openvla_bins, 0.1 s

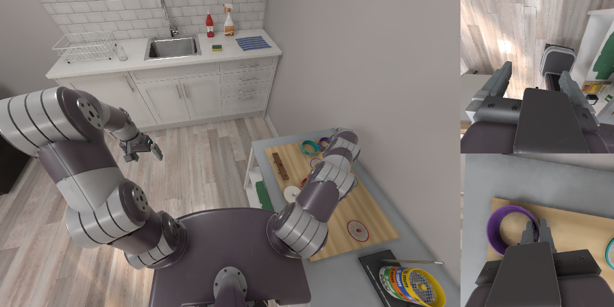R 632 -29 935, 40 28 87, 53 71 -47, 13. L -357 17 669, 0 55 83, 100 -5 3, 94. Base. Camera 799, 0 -55 -83

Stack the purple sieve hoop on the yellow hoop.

128 128 128 128 128 128 1 128 128 128 128 128 128 255 128 128 128
